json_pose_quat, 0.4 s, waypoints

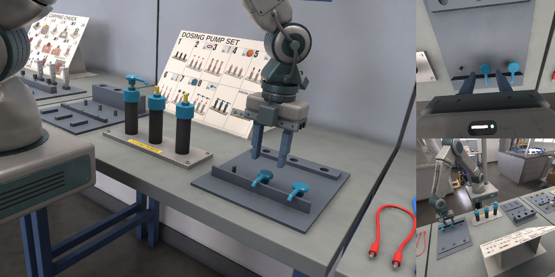R 397 -372 70, 0 0 -100, -2 -100 0, 46. Base. Camera -199 -610 339, 78 51 -36, 57 -82 8
{"arm": {"position": [0.397, -0.372, 0.070], "rotation": [0.001, -1.000, 0.009, 0.000], "gripper": 0.046}, "base": [0.000, 0.000, 0.000]}

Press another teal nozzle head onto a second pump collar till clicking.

{"arm": {"position": [0.398, -0.372, 0.068], "rotation": [-0.001, -1.000, 0.008, 0.000]}, "base": [0.000, 0.000, 0.001]}
